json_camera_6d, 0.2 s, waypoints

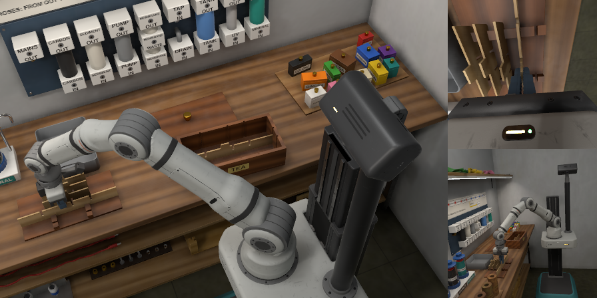R -484 163 1685, 3 62 78, 37 72 -59, 3. Base. Camera 1463, -3 -62 -78
{"arm": {"position": [-0.484, 0.163, 1.685], "rotation": [0.930, -0.302, 0.209, 0.366, 0.721, -0.588], "gripper": 0.003}, "base": [0.000, 0.000, 0.000]}

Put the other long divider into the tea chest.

{"arm": {"position": [-0.485, 0.144, 1.663], "rotation": [0.930, -0.301, 0.210, 0.366, 0.722, -0.587], "gripper": 0.000}, "base": [0.000, 0.000, 0.000]}
